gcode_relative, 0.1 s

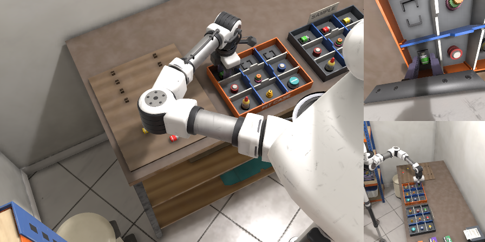R 669 -162 22, 0 0 -100, -97 26 0, 29. Base. Camera 122 418 1085, 41 -29 -87, -65 -76 -5

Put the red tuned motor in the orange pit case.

G91 G1 X0.1 Y-0.6 Z5.8
